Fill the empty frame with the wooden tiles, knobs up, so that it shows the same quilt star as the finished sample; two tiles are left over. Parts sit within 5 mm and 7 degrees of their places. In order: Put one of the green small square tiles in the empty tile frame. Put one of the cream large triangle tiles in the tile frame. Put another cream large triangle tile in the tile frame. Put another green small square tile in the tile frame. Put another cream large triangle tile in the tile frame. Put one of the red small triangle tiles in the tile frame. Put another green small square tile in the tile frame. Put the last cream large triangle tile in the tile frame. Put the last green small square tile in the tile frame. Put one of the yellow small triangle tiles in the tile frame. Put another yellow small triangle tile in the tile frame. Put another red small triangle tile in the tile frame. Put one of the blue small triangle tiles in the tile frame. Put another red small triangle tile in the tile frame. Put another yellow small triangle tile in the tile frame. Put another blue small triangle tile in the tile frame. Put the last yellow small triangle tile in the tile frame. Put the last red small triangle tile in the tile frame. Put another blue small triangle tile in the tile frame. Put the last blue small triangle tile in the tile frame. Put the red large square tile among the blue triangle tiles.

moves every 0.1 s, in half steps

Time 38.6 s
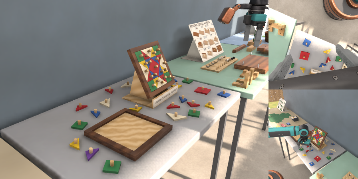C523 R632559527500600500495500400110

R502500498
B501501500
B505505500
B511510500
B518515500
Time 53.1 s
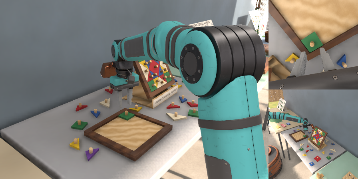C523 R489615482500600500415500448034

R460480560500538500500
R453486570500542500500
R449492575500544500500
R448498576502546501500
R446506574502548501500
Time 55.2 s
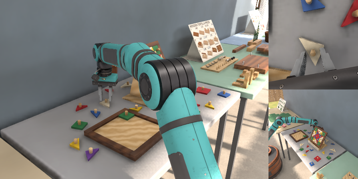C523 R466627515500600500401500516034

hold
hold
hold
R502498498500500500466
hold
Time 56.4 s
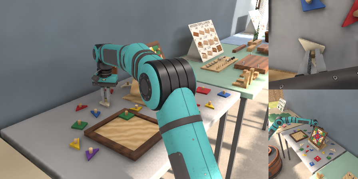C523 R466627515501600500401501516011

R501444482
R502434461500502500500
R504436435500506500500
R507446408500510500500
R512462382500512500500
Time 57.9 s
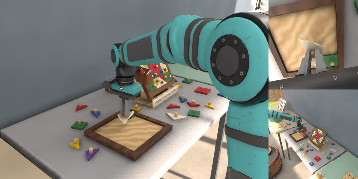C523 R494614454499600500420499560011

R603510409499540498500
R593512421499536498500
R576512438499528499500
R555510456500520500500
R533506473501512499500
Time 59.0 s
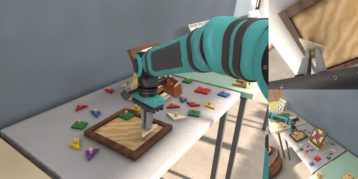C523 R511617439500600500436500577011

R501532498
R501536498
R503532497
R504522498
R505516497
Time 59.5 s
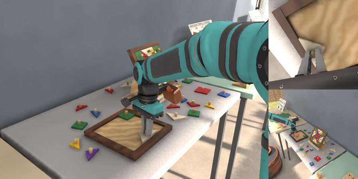C523 R512624439500600500436500577011

R503512497
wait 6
R501502498
hold
hold
R501502498499500502510
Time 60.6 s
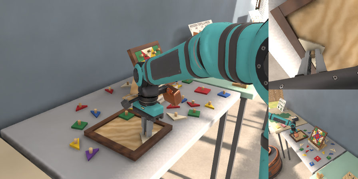C523 R512625439500600500436500577011

hold
hold
R501498498
R501486498
R501466498
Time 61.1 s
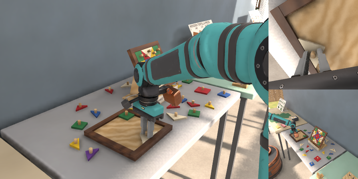C523 R512625439500600500436500577021

R497452503501500498512
R492450509503498497500
R478456523504494495500
R461464540505490494500
R442472561508486491500
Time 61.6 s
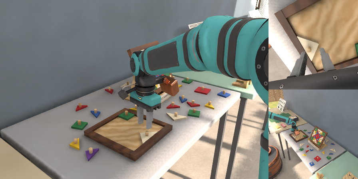C523 R509616442502600502434500575033

R424482580512484489500
R413488591514482488500
R408494597515480487500
R407496599516480488500
R408498601516478488500
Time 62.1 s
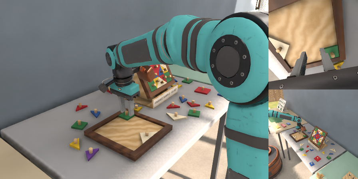C523 R491613461510599511425501566033

R411500602517480489500
R413500603517480489500
R417500606517480490500
R420500609518480490500
R430500615520482490500
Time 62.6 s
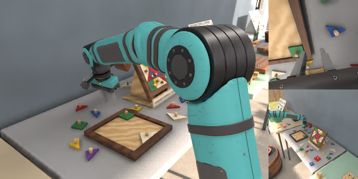C523 R473613483516596524416501554033

R440500621520486490500
R460498627520490491500
R481498633520494491500
R503496636518498491500
R522496637518502491500
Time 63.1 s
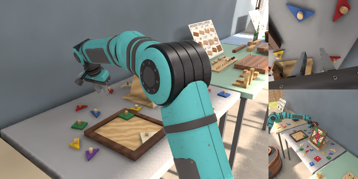C523 R465613509521590537412501548033

R537496633518506491500
R548498631518508491500
R556498628518510491500
R560498627516510492500
R561500626516510491500
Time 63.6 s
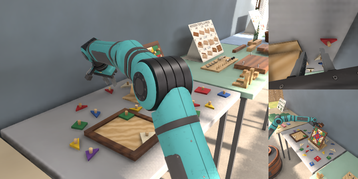C523 R473613537529584545415501553033

R564504624516512491500
R563512623516512491500
R567520621516512491500
R561528615515512491500
R555532602514510491500
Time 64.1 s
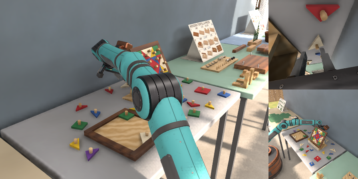C523 R486616562538578551420500559033

R545530580512508492500
R533524555508506494500
R522514531
R511506516
hold
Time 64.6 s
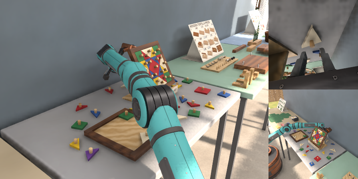C523 R492621574543573553422500563033

R503500500
hold
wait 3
R500496497
hold
hold
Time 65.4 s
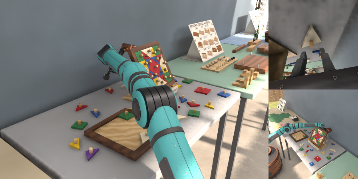C523 R492621574543573553422500563033

R502506499
R503516500
R503524500
R503524500
R502520499
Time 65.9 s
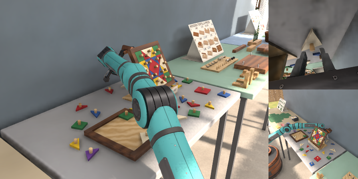C523 R492624575543573553422500563033

R502514499
hold
hold
hold
R502498499500500500466
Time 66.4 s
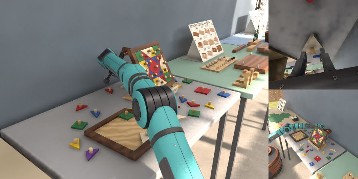C523 R492626575543573553422500563033

hold
hold
hold
R500490497
R500478497
R500462493
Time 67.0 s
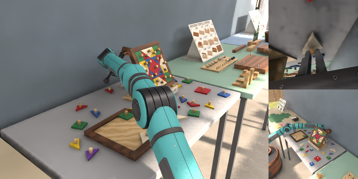C523 R492625575543573553422500563011

R494446485500502500500
R484440467502504499500
R472442447502508499500
R458450422502512499500
R445462402502514499500
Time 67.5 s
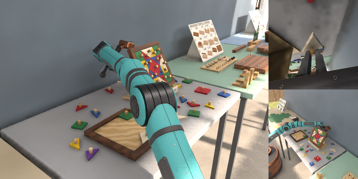C523 R488615568545573552425500566011

R436474388502516499500
R435484380502518499500
R436490376499518498500
R438494376499520498500
R442496373499522499500
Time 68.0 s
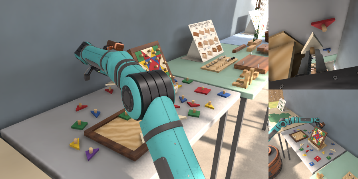C523 R475612544552571547433500574011

R450496369500524500500
R462498366500526500500
R477498361500528500500
R490498359497530500500
R506498358497532500500
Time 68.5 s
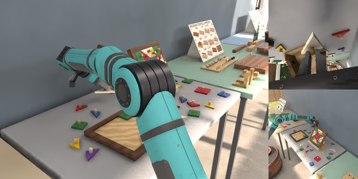C523 R467611516560571538447499585011

R516500359497532500500
R523500360497532501500
R527500361497532501500
R530500360497534501500
R534500361497534501500
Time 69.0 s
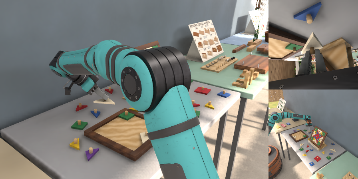C523 R471612488566571523468500595011

R536500361499534502500
R536500362499532504500
R538502361497532503500
R537504363498532501500
R537508363498534502500
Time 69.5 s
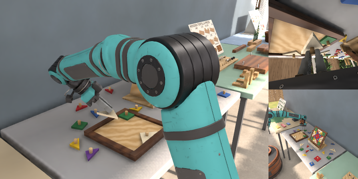C523 R478612460569572508490499599011

R535510372498532502500
R532510385498528502500
R524510409498522502500
R518508435498516502500
R512506462
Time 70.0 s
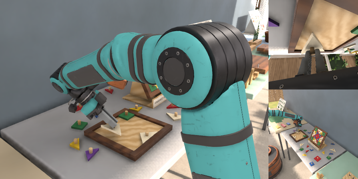C523 R484614438568573495508499600011

R508502480
R504500492500502500500
hold
hold
hold
R502510500
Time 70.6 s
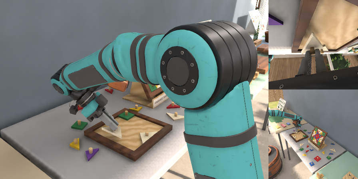C523 R484615435568573493510500599011

R504520500
R504532500
R504536498
R502530496
R500522496
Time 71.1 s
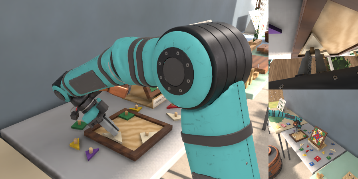C523 R485621435568573493510500599011

R500514496
R500512498
hold
hold
hold
R502500498500500500511
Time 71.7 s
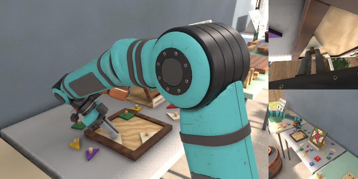C523 R484623435568573493510500599011

hold
hold
hold
R502496498
R502478498
R502458498500500502512
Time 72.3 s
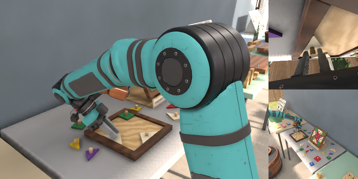C523 R484623435568573493510500599022

R508450504500498504500
R520456511500494506500
R541466524500486510500
R561474540500480514500
R585482555500472522500
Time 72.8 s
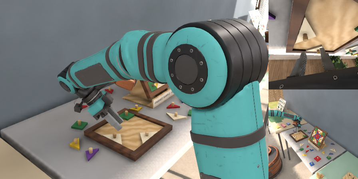C523 R490614439565576497504501600034

R601486566500466526500
R610492572499462528500
R613494573499460528500
R614500576497460530500
R615500575496460530500
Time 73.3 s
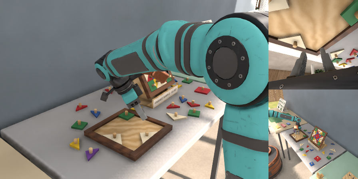C523 R511613453548587509478501598034

R614500576494460530500
R616498576493460527500
R617498575490460526500
R616498574489462526500
R616504576486462527500
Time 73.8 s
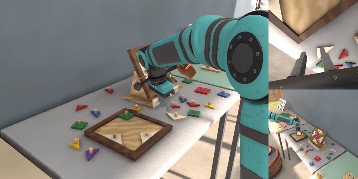C523 R535613469526596513452501588034

R616510575485462526500
R617520574485460523500
R613528573485462521500
R603532564485466519500
R589534554485472516500
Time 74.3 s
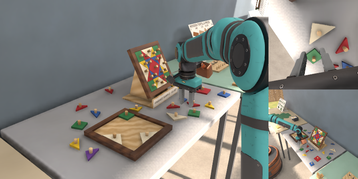C523 R558617485506600505430501571034

R563528538489478511500
R543522526494486508500
R522512513498492504500
R511504504
hold
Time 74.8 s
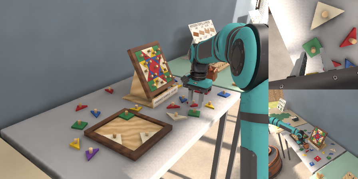C523 R567621490500600500422500563034

hold
hold
R500512500
R500524500
R500534500
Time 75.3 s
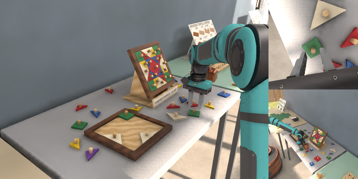C523 R567624491500600500422500563034

R500534500
R502528499
R502520499
R502510499
hold
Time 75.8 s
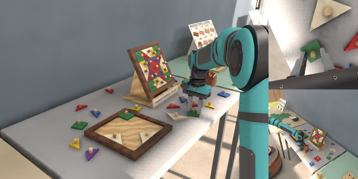C523 R567629491500600500422500563034

hold
R500498497500500500466
hold
hold
R502500499
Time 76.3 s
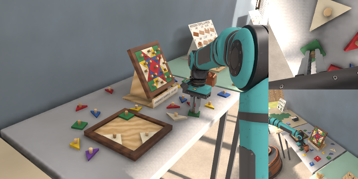C523 R567628491500600500422500563011

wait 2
R500494500
R500482500
R496462495500498500500
R490442488500494500500
R477434475500488500500
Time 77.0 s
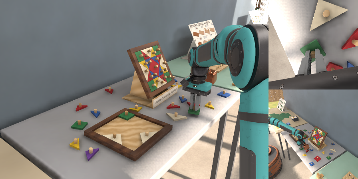C523 R566624490500600500422500562011

R461438460500478500500
R441450442500470500500
R425462426500460500500
R415474417500454500500
R410486411498452501500
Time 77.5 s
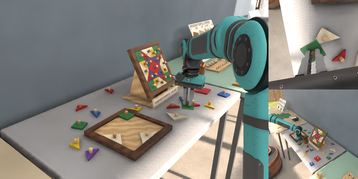C523 R554614479501600500410500543011

R408494409498452501500
R406498408499452503500
R406498408501450502500
R408498409500450502500
R408498408500450500500
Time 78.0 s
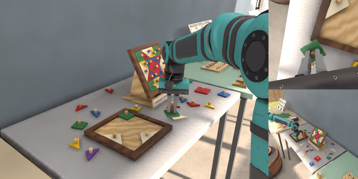C523 R535613460501600500400500509011

R408500408498450500500
R407502407498450502500
R407502409500450502500
R407506409500452502500
R406508409500452502500
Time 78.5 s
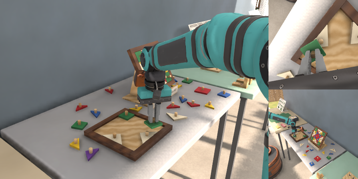C523 R515614442501600500404501473011

R414512415499454502500
R423514424499458502500
R440514439499468502500
R457510458499478502500
R474508473499488502500
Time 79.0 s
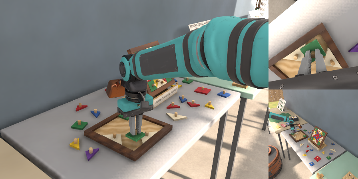C523 R500616427500600501415501448011

hold
hold
hold
hold
R501510498500498500500
R501520498
